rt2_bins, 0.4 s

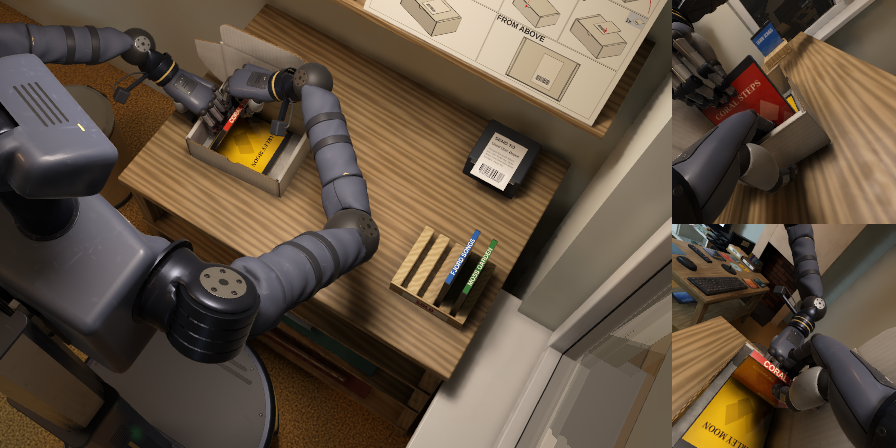R 514 78 913, -5 28 -96, -18 94 29, 7, tips 15 34 124, 21 56 125, 3 55 125, -13 52 122, -27 53 109. L 493 158 807, 1 -21 -98, -8 97 -21, 24, tips 15 -28 124, 20 -66 125, 4 -66 126, -12 -66 121, -28 -69 109. Base. Camera -125 -498 2228, 37 19 -91, 52 -85 3

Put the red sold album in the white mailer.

0 129 107 114 135 130 122 207 129 119 129 128 136 129 128 135 128 128 134 127 128 133 128 128 128 128 128 128 128 192 128 128 128 128 128 128 128 128 128 128 128 128 128 128 128 128 128 128
